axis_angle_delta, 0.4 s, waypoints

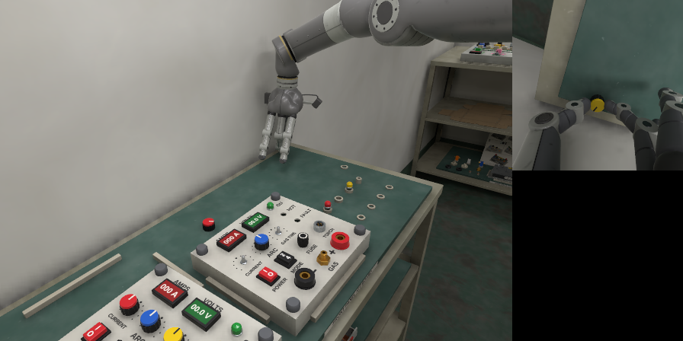R 780 -273 57, 3 7 -100, -36 93 5, 21, tips 0 -24 175, 30 108 170, 0 21 177, -30 111 169. Base. Camera 179 510 501, 60 -65 -48, -75 -66 -5

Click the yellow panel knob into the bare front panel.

position: -1.7 2.3 3.6; rotation: 0.01 -0.05 1.00 1.1; gripper: 0.6; thumb: 0.0 0.8 -0.2; index: 0.0 -0.4 0.2; middle: 0.0 -1.1 -0.4; ring: 0.0 -0.5 0.3
base: 0.0 0.0 0.0
